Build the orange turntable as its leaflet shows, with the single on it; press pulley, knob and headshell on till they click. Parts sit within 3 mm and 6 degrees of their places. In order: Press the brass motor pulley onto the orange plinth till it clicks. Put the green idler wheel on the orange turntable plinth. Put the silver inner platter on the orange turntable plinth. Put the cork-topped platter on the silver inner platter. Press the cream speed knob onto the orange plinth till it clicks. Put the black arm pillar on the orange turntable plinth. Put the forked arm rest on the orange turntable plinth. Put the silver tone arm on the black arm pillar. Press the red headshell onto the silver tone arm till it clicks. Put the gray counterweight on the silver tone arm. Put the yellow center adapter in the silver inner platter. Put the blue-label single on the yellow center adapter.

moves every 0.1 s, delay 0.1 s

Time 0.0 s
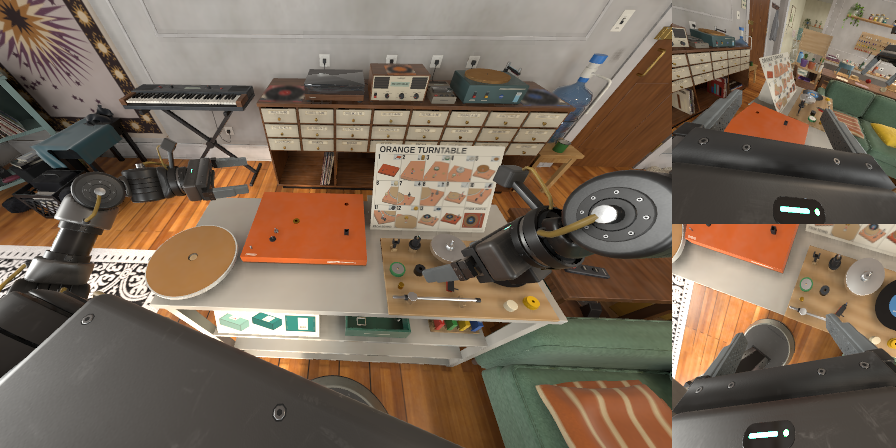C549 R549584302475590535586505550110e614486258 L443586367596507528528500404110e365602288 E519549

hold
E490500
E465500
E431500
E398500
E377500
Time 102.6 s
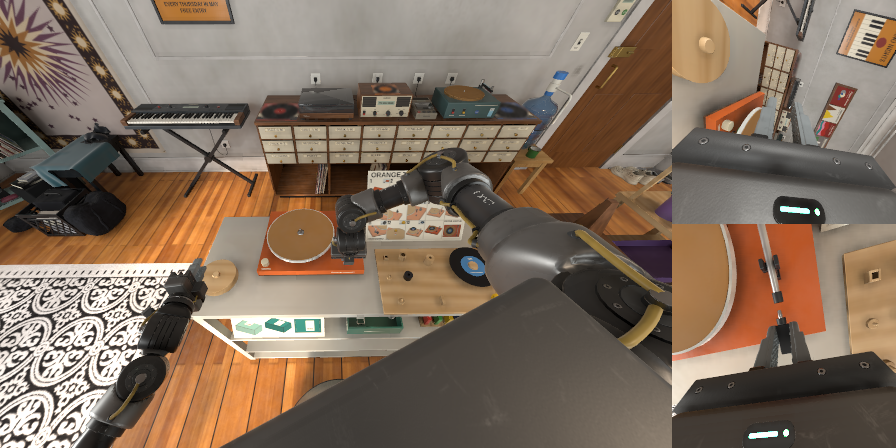C549 R509674361500595532600500501017e560577353 L397646339487525596496403525022e386632211 E476549

hold
hold
hold
R501500501
R501500503
R502500505
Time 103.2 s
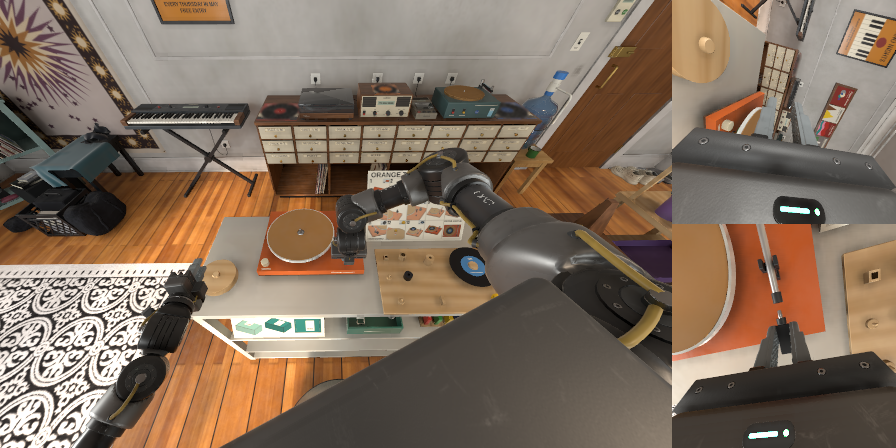C549 R509674361500595532600500502017e560577353 L397646339487525596496403525022e386632211 E476549

R501500506
R500500506
R499500506
R499500506
R500500507
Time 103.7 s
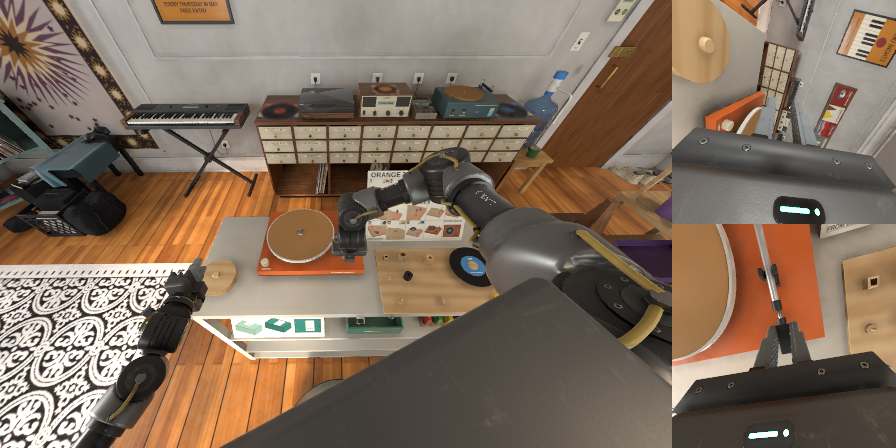C549 R509674363500595531600500501017e561577353 L397646339487525596496403525022e386632211 E476549

R500500507
R500500501
hold
hold
hold
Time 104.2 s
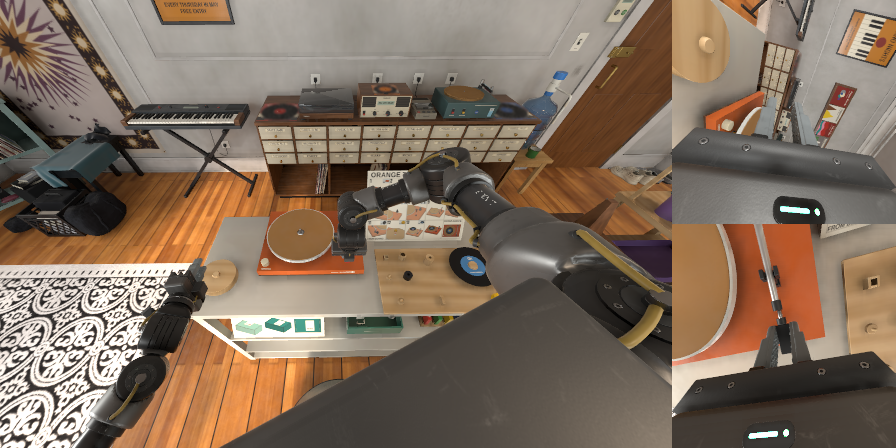C549 R509674364500595531600500501017e561577353 L397646339487525596496403525022e386632211 E476549

hold
R500500501
R500500500
R500500497501499501500
R500500495
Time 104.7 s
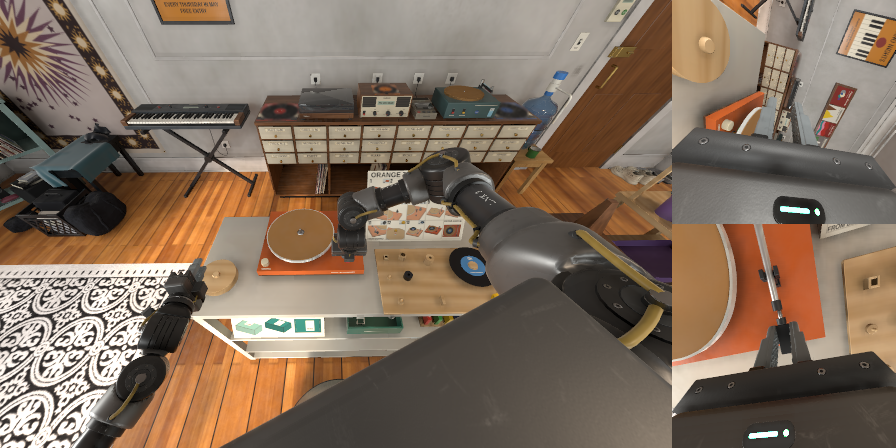C549 R509674364500595531600500501017e561577353 L397646339487525596496403525022e386632211 E476549

R500500495
R500500497
hold
hold
hold
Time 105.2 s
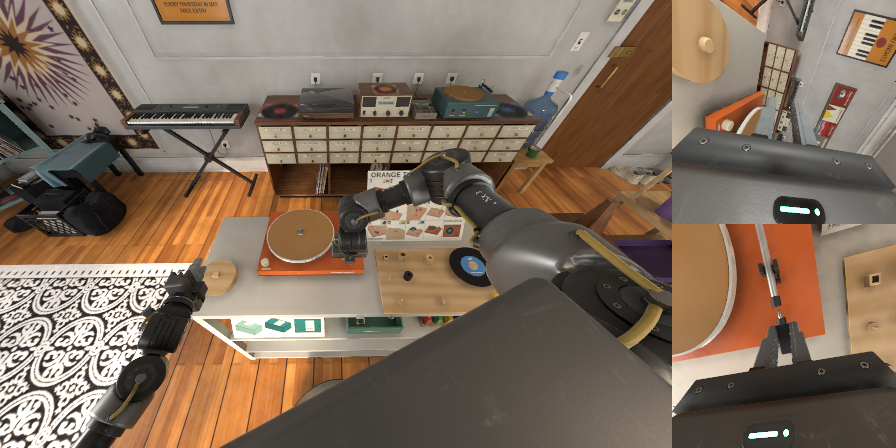C549 R509674362499595532600500502017e561577353 L397646339487525596496403525022e386632211 E476549

hold
R499499502
R499499503500501500500
R499500505
R499500505
R500500505
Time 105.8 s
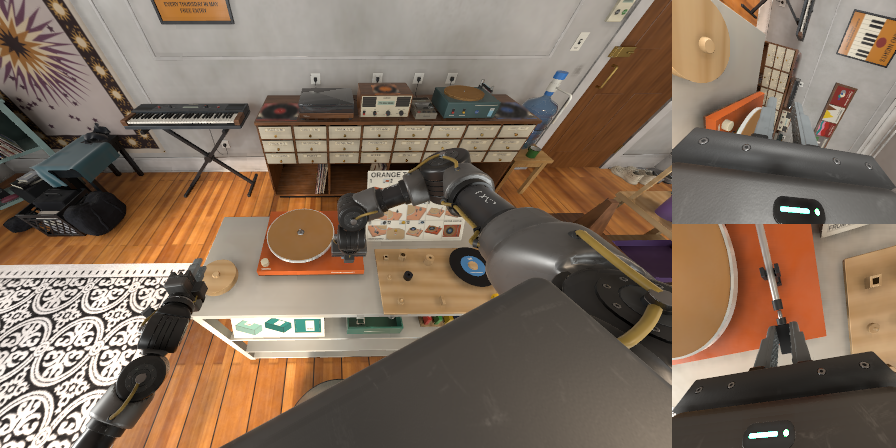C549 R509674363499595532600500501017e561577353 L397646339487525596496403525022e386632211 E476549

R500499504
R500500505
R500500504
R500500503
hold
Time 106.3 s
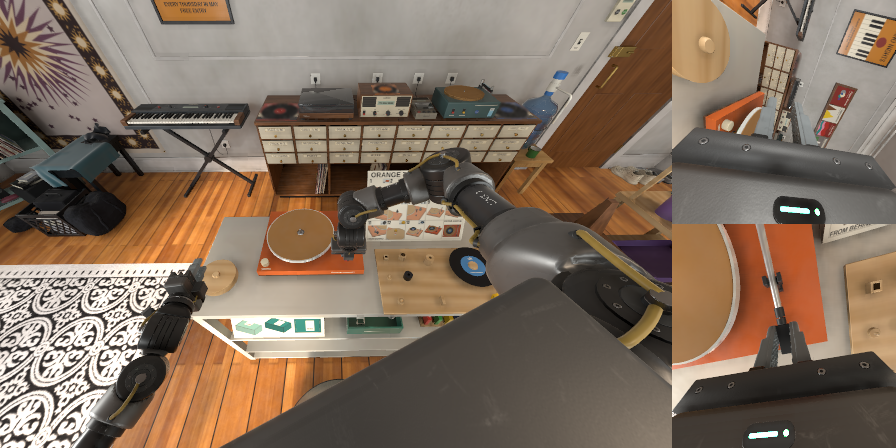C549 R508674365499595532600500501017e561577353 L397646339487525596496403525022e386632211 E476549

hold
hold
hold
hold
R500500503
R500500505
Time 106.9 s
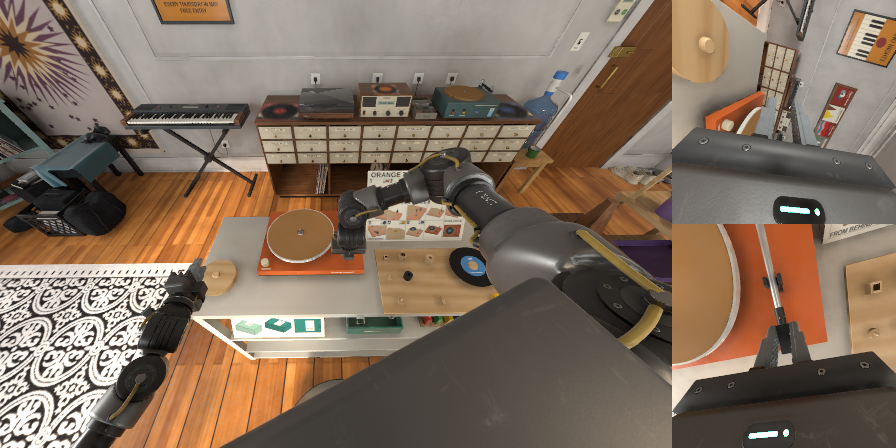C549 R508674366499595532600500501017e561577353 L397646339487525596496403525022e386632211 E476549

R500499507
R500499509
R500500511
R500501513
hold
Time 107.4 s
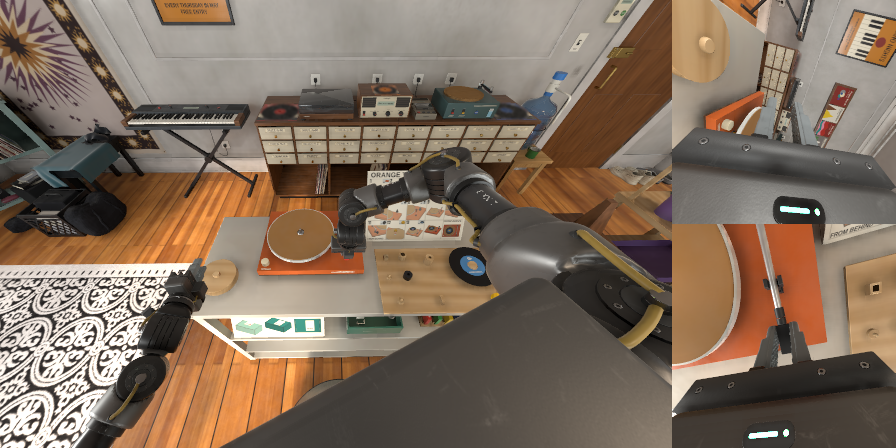C549 R508674367499595531600500502017e561577354 L397646339487525596496403525022e386632212 E476549

hold
R500501512
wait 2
R500501506
R501501501
R501501497
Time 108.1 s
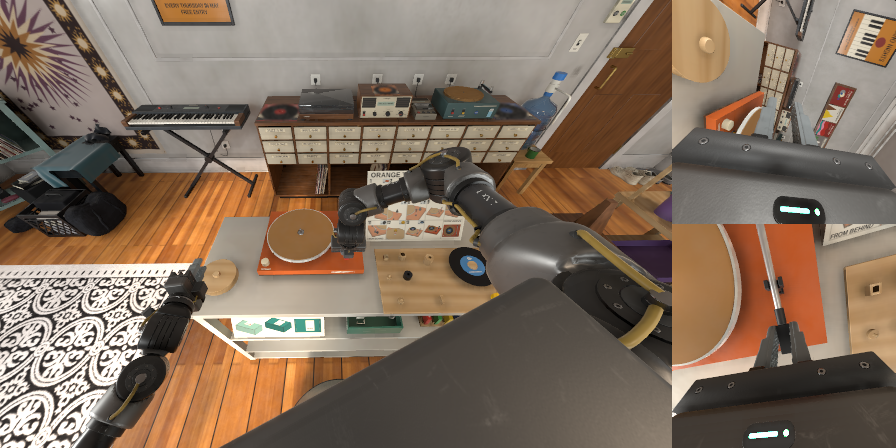C549 R508674367499595532600500502017e562577354 L397646339487525596496403525022e386632212 E476549

R501501494
R500500494
hold
hold
R500500499
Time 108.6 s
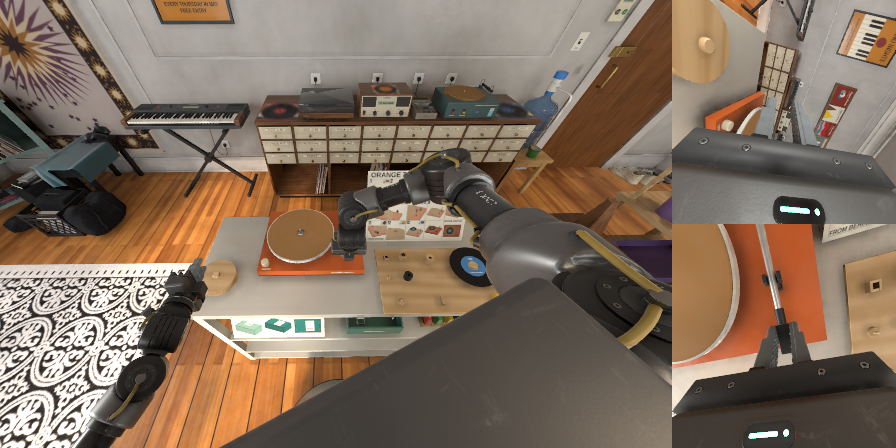C549 R508674365499595532600500501017e561577353 L397646339487525596496403525022e386632211 E476549

hold
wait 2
R500500501500500500513
R500500503
hold
hold
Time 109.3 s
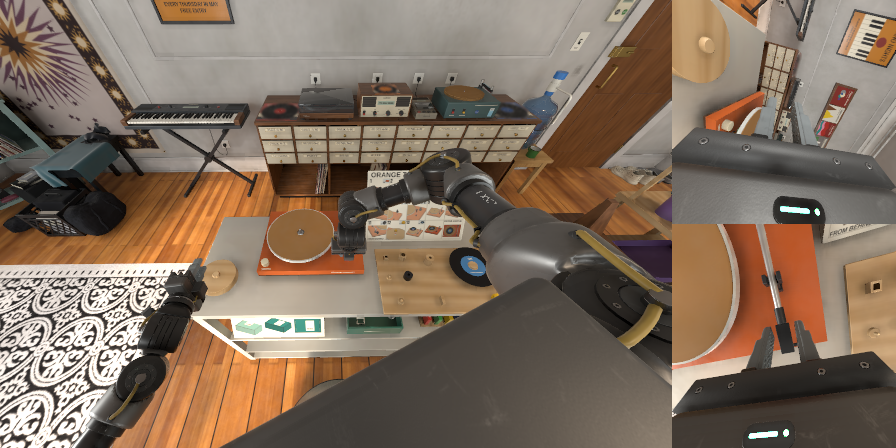C549 R508674365499595532600500501030e562577353 L397646339487525596496403525022e386632211 E476549

hold
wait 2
R502487495499501500500
R507476491498502501518
R523474491494507502500
R540484493489511503500
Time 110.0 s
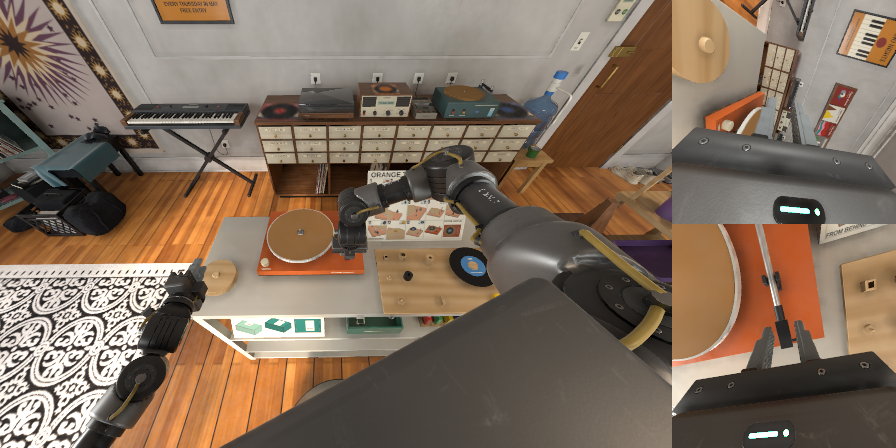C549 R509670364499595531600501500030e563575354 L397646339487525596496403525022e386632211 E476549

R551492495486514504500e556486493
R552497496485515505500
R552500496485515505500
R550501496485515505500
R550503495485514505500
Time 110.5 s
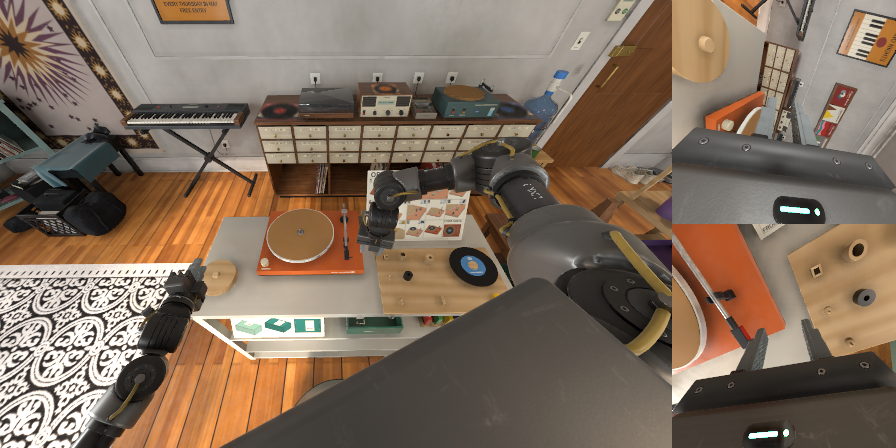C549 R531665361497599511597505478048e587569350 L397646339487525596497403525022e386632211 E476549

R550504496485514505500
R551506496485514504500
R549507496486514504500
R548509496486515504500
R546511496486514505500
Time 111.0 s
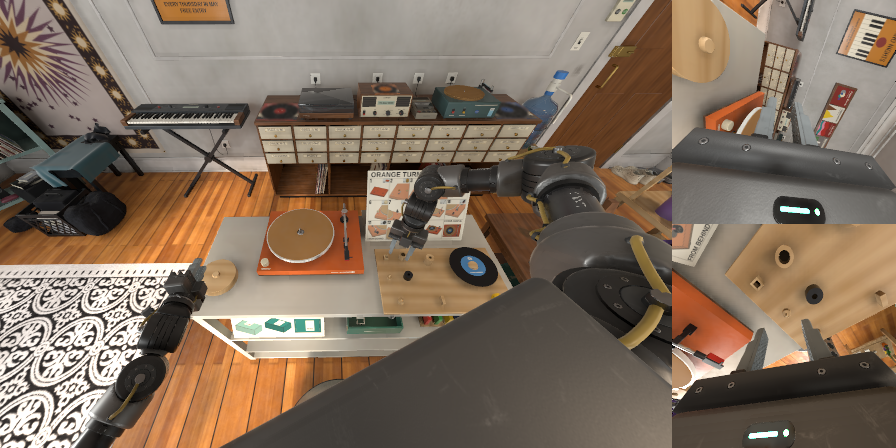C549 R556667359489599487589504454048e607568340 L397646339487525596497403525022e386632211 E476549

R533516495490510503500e509503492
R518518495494506502500
R505513497
hold
hold
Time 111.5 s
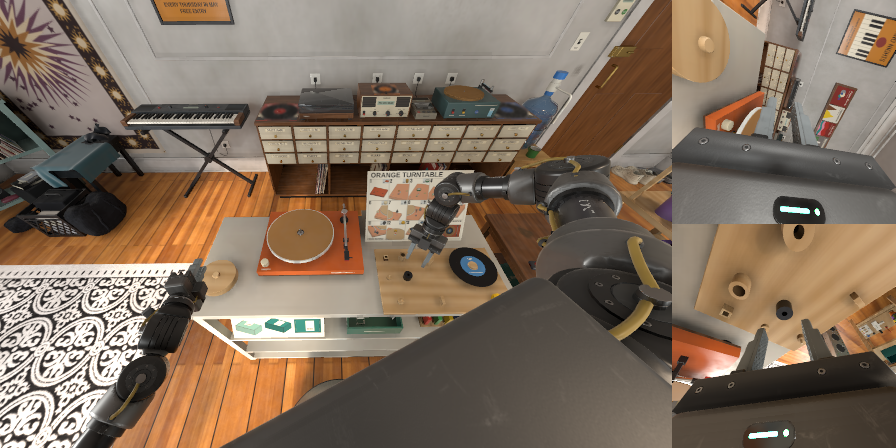C549 R570675357481595475580500440048e612570336 L397647339487525596497403525022e386632211 E476549

hold
hold
R499504499497500502500
R499509499493500505500
R498515498489500508500
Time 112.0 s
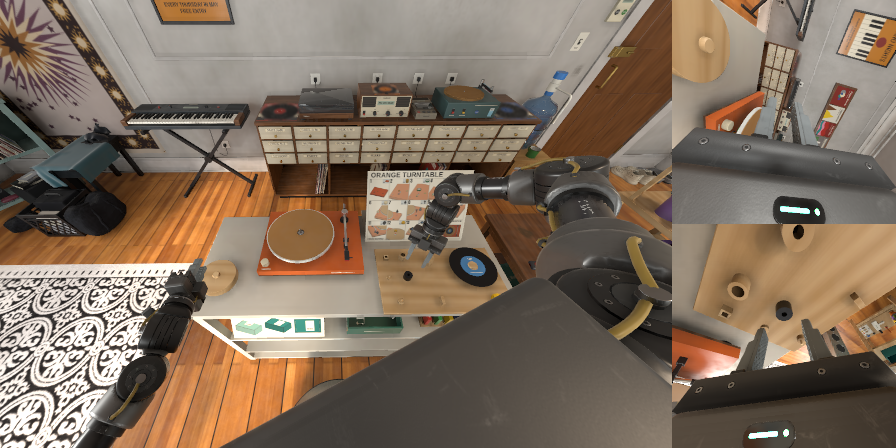C549 R570675357480595474580500440048e612571336 L397647339487525596496403525022e386632211 E476549

R498518498487500510500
R498520496485500510500
R498521496485500511500
R495522495487500510500
R494523492489500508500
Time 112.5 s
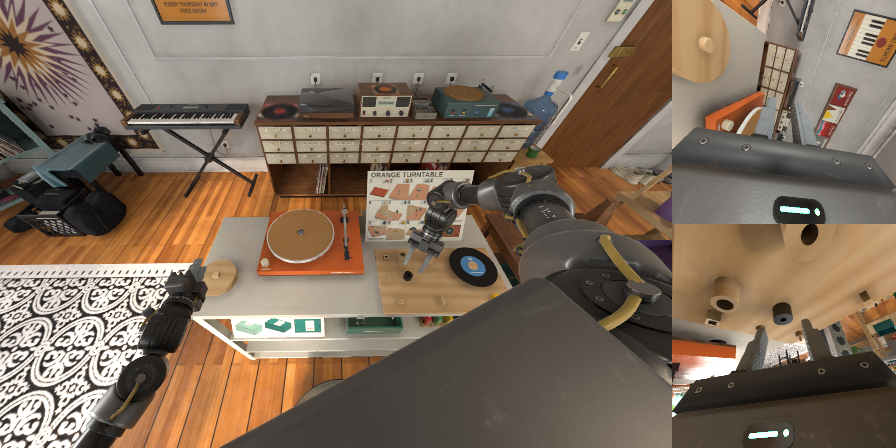C549 R569684356466582454580500440048e598581342 L397647339487525596496403525022e386632211 E476549

R492519491494500505500
R493515491
R496508494
R499503497
hold
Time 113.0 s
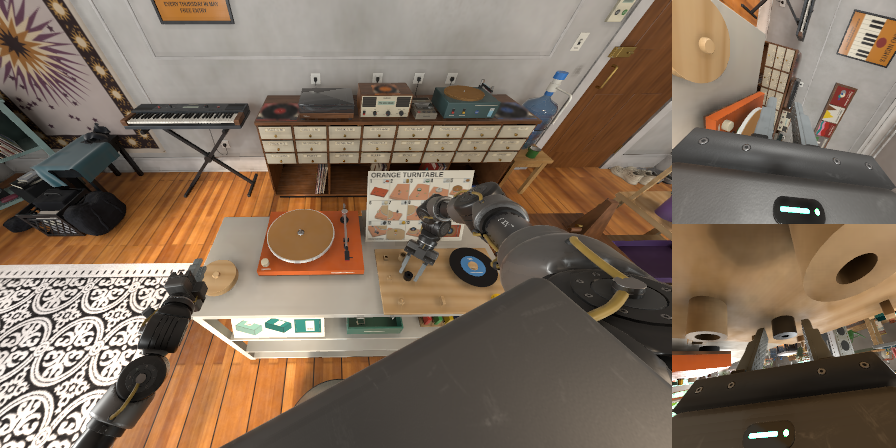C549 R566692352460574446580500440048e585593342 L397647339487525596496403525022e386632211 E476549

hold
hold
R500500500500500500460
R500500500500500500460
R500500500500500500460
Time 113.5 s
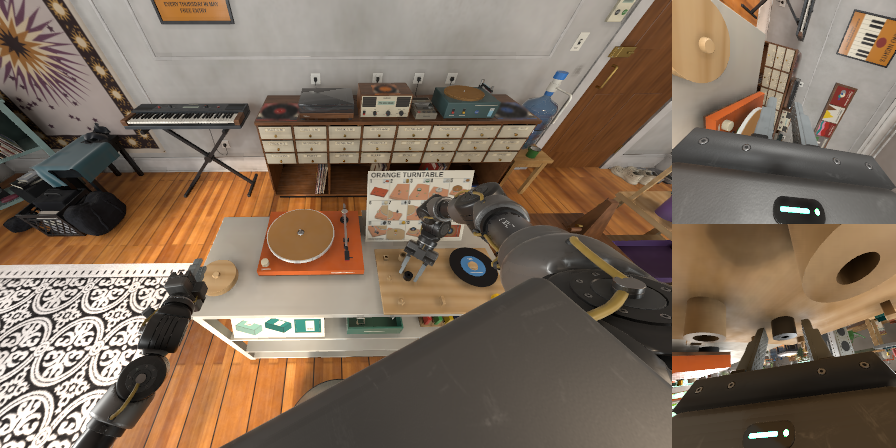C549 R566692352460574446580500440044e585593342 L397647339487525596496403525022e386632211 E476549

R500500500500500500469
hold
hold
R499486501
R498472503501500499500
R494457510505498498500
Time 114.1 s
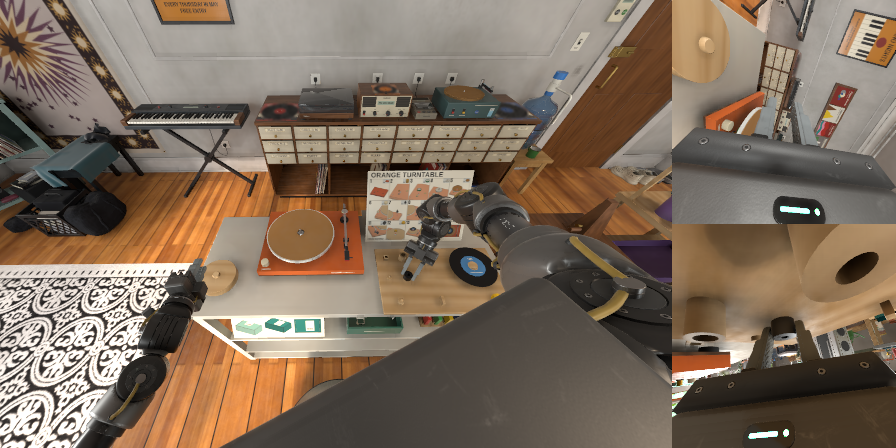C549 R566691352460574446580500440031e586592342 L397647339487525596496403525022e386632211 E476549

R488452517509497497500
R483448525513496497500
R480449528514495496500
R479452532516494495500
R477457535517494494500
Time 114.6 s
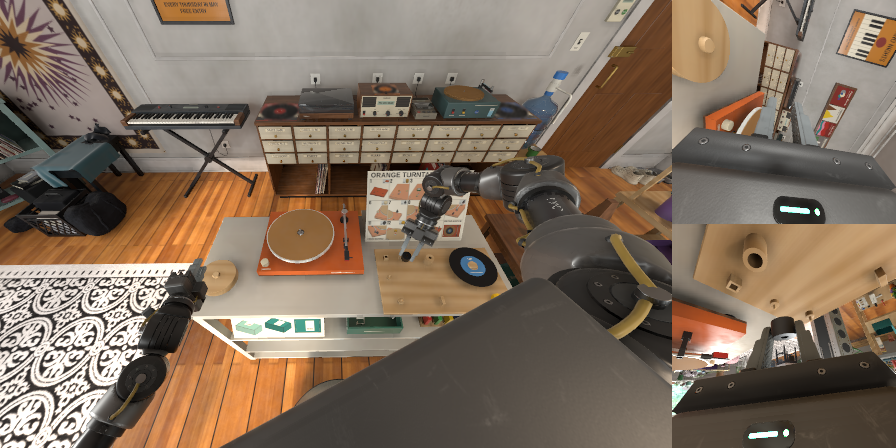C549 R560669361467584458583505445031e601573343 L397647339487525596496403525022e386632211 E476549

R476462537518494494500
R475469537518494494500e488478510
R474475539519493494500e483480511
R474481539519493494500e480484511
R474485539519494494500
